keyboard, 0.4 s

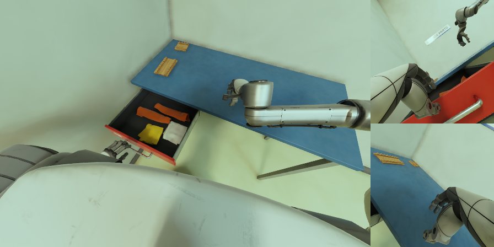R 224 465 414, 2 98 18, 12 -18 98, 50, tips 13 18 134, 25 84 135, 6 84 135, -11 85 131. L -291 598 190, 34 67 67, -29 75 -60, 35, tips 14 -25 134, 25 -76 135, 6 -76 135, -11 -77 132. Base. Head 14 60. Camera 728, 0 87 50, 100 0 0

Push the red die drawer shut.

R> d64 r2 s8 i1 q1 L> d2 f39 s12 i3 l1
